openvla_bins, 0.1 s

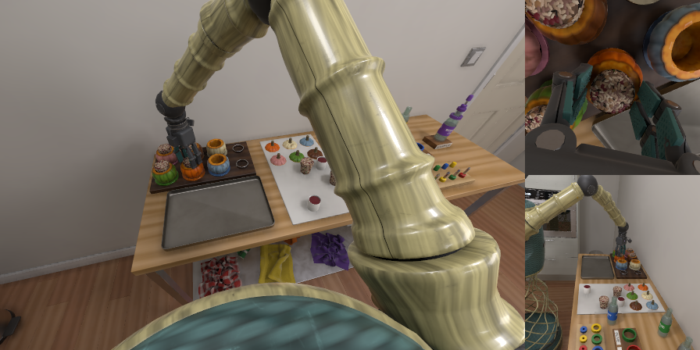R -291 -63 795, -1 71 71, 86 37 -36, 61. Base. Head -16 45. Camera 620, 0 -70 -71

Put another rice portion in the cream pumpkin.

130 123 124 128 128 128 140 128 128 128 128 128
